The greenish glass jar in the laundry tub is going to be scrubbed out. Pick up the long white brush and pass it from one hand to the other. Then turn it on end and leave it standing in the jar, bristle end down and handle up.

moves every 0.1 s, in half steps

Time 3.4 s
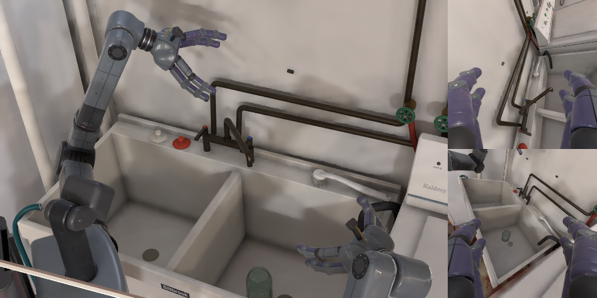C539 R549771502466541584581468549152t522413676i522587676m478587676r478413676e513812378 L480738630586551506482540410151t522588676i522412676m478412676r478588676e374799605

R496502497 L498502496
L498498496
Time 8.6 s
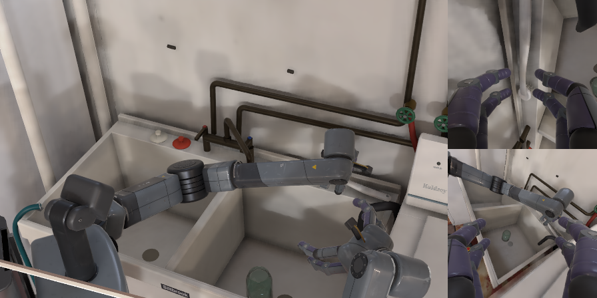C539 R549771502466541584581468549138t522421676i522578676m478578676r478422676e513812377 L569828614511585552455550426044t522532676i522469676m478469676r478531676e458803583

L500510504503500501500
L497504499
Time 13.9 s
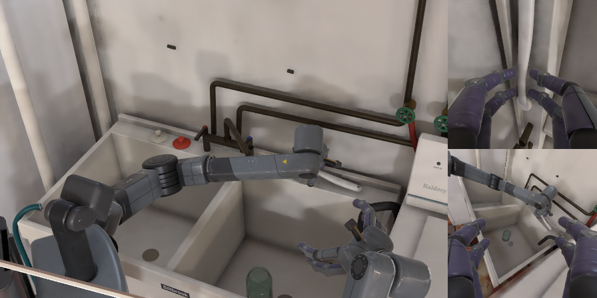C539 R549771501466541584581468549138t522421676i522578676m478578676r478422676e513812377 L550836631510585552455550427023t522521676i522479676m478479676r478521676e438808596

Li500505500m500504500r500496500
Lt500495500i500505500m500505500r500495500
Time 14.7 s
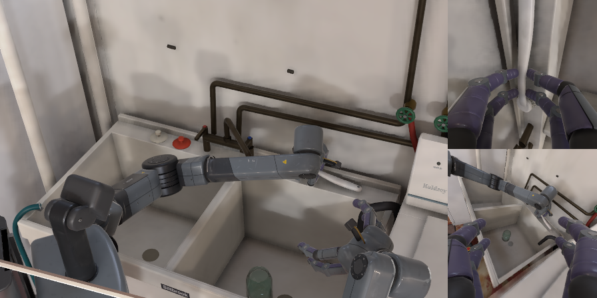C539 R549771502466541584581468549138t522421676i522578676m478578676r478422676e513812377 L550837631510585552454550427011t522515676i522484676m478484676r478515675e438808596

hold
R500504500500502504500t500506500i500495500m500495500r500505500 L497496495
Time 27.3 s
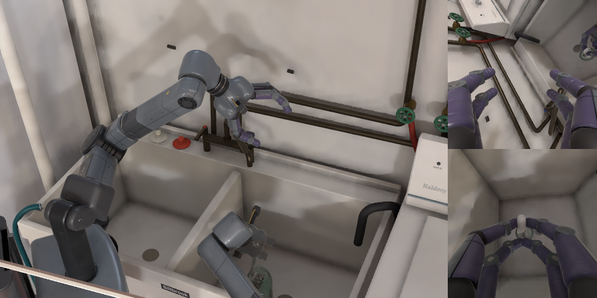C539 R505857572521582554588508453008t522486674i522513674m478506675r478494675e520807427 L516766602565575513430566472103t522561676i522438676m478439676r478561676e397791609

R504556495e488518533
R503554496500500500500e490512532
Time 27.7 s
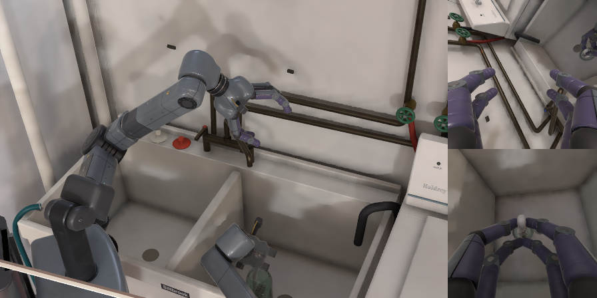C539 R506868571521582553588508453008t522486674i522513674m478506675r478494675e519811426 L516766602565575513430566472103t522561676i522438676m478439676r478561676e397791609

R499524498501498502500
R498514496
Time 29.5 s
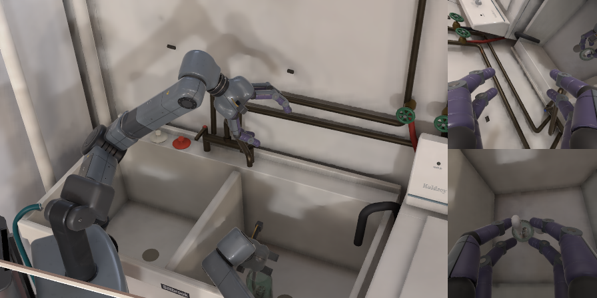C539 R505871572520582553588508454031t522474676i522524676m478522676r478478676e518813426 L516766602565575513430566472103t522561676i522438676m478439676r478561676e397791609

Rt500499500i500503500m500504500r500496500
R498494496
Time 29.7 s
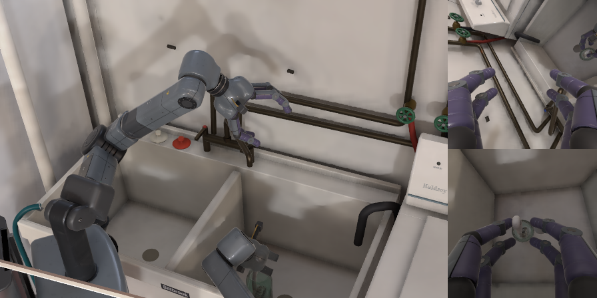C539 R505871572520582553588508454031t522475676i522525676m478524676r478476676e518813426 L516766602565575513430566472103t522561676i522438676m478439676r478561676e397791609

R499484494i500502500
R498468492
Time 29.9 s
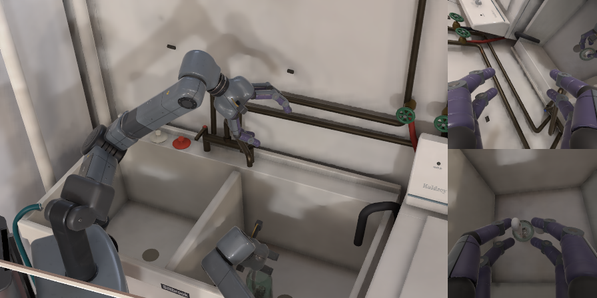C539 R505869571520582554588508454034t522473676i522526676m478526676r478474676e518812426 L516766602565575513430566472103t522561676i522438676m478439676r478561676e397791609

R497454490m500501500r500499500e500476531
R498444487e504466529
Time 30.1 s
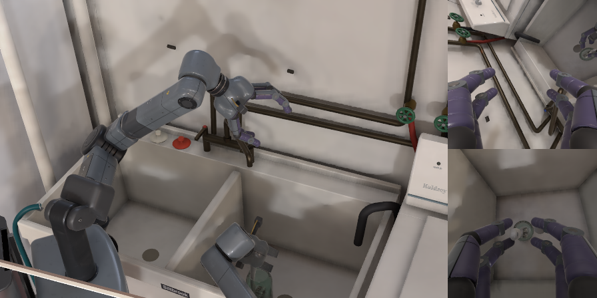C539 R505866571520582554588508454034t522473676i522526676m478526676r478474676e519810425 L516766602565575513430566472103t522561676i522438676m478439676r478561676e397791609

R500436487
R502424481
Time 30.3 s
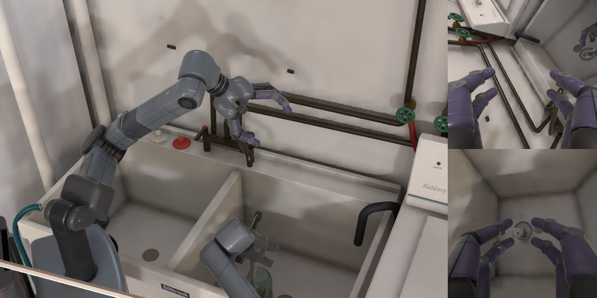C539 R505857569520582554588508454034t522473676i522526676m478527676r478473676e520807424 L516766602565575513430566472103t522561676i522438676m478439676r478561676e397791609

R505416475t500496500i500505500m500505500r500495500
R506410472499502498500t500490500i500510500m500510500r500490500e506456520
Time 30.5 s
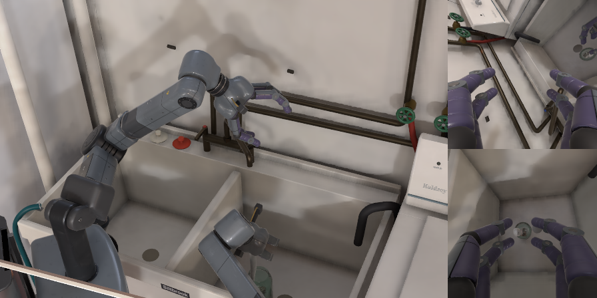C539 R506848567520582554588508454036t522472676i522527676m478528676r478472676e521803422 L516766602565575513430566472103t522561676i522438676m478439676r478561676e397791609

R506410472e506452520
R508412471e504456521
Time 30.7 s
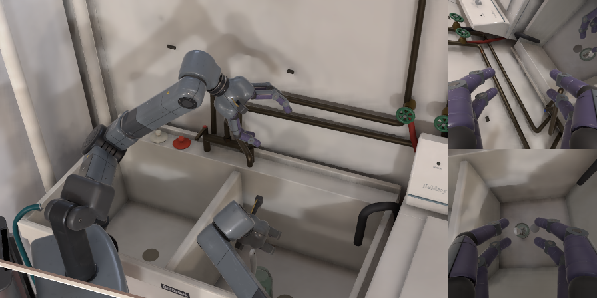C539 R506840565521582554588508453047t522466676i522533676m478533676r478467676e522798420 L516766602565575513430566472103t522561676i522438676m478439676r478561676e397791609

R509420473499500498500e502464521
R505440479e500472527
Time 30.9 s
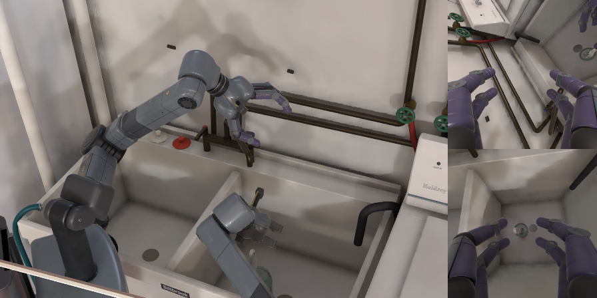C539 R507828561522582554588507453054t522463676i522536676m478536676r478464676e523795418 L516766602565575513430566472103t522561676i522438676m478439676r478561676e397791609

R503462487e499480532
R501482493500500500500
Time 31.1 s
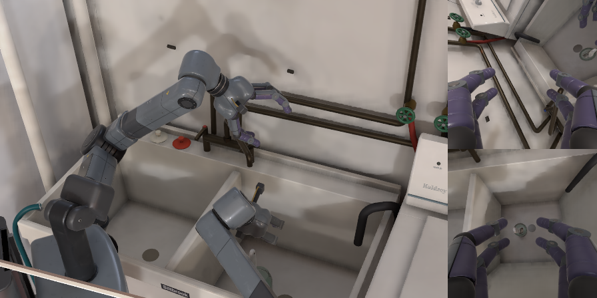C539 R508824560522582554588507453054t522463676i522536676m478536676r478464676e523793417 L516766602565575513430566472103t522561676i522438676m478439676r478561676e397791609

hold
hold
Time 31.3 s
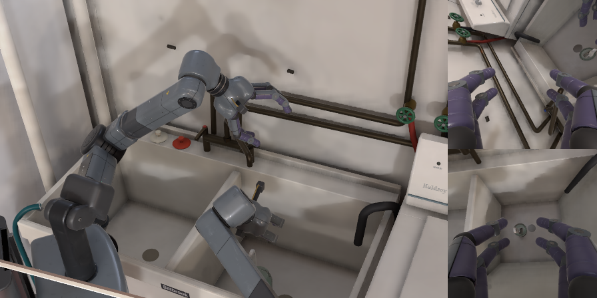C539 R508823560522582554588507453054t522463676i522536676m478536676r478464676e523792417 L516766602565575513430566472103t522561676i522438676m478439676r478561676e397790609

hold
hold
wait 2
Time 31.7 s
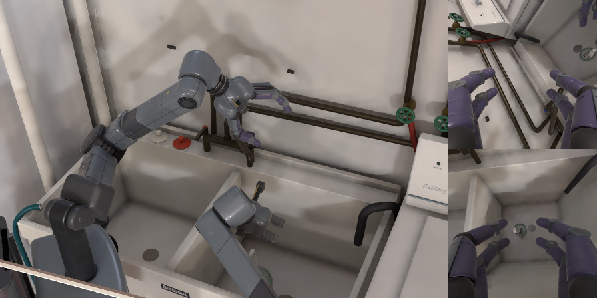C539 R508823560522582554588507453054t522463676i522536676m478536676r478464676e523792417 L516766602565575513430566472103t522561676i522438676m478439676r478561676e397790609

hold
hold
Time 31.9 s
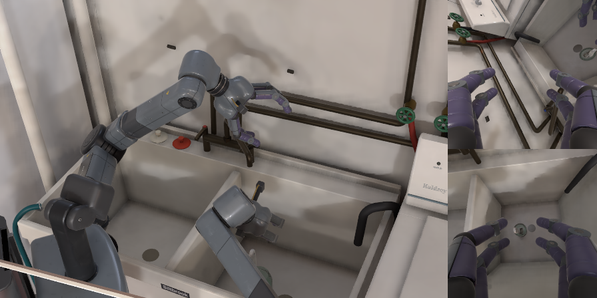C539 R508823560522582554588507453054t522463676i522536676m478536676r478464676e523792417 L516766602565575513430566472103t522561676i522438676m478439676r478561676e397790609

hold
hold
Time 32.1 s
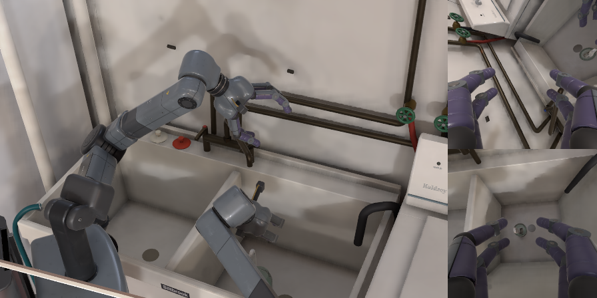C539 R508823560522582554588507453054t522463676i522536676m478536676r478464676e523792417 L516766602565575513430566472103t522561676i522438676m478439676r478561676e397790609

hold
hold
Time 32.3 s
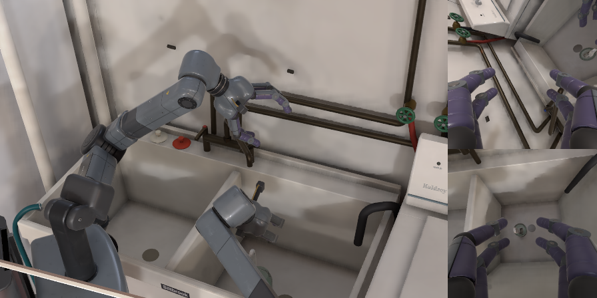C539 R508823560522582554588507453054t522463676i522536676m478536676r478464676e523792417 L516766602565575513430566472103t522561676i522438676m478439676r478561676e397790609

hold
hold
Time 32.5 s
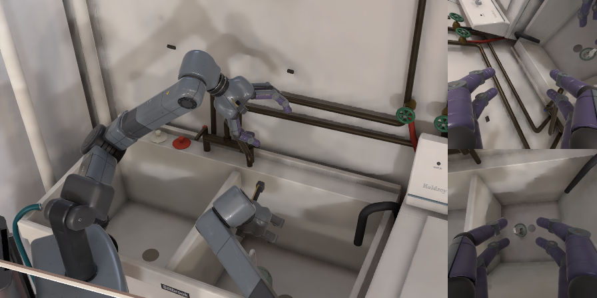C539 R508823560522582554588507453054t522463676i522536676m478536676r478464676e523792417 L516766602565575513430566472103t522561676i522438676m478439676r478561676e397790609

done
